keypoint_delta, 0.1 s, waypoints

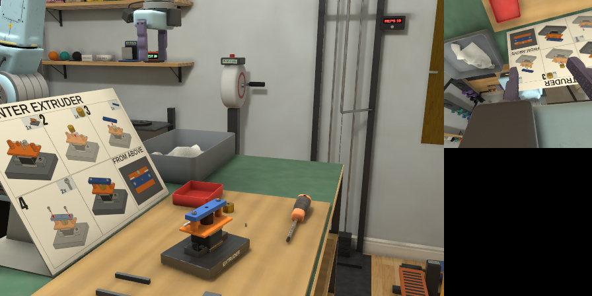R -132 12 933, 0 100 0, -33 0 -94, 72. Base. Camera 361, 0 23 97, 100 0 0

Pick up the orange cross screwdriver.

R500500500 B500528500
